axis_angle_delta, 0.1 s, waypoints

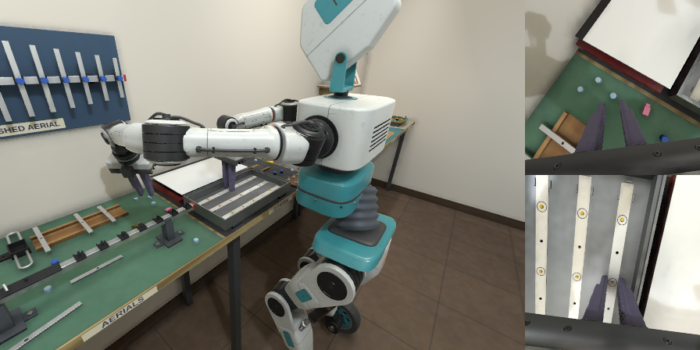R 421 142 833, 0 -1 -100, 100 -1 0, 19. L 558 416 871, 24 -29 -93, -77 -64 -1, 26. Base. Camera -232 754 1306, 56 -71 -42, -78 -63 3

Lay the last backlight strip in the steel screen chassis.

right position: 0.1 0.1 -0.2; rotation: 1.00 0.04 -0.06 0.5; gripper: 0.0
left position: 0.1 -0.1 -0.1
base: 0.0 0.0 0.0
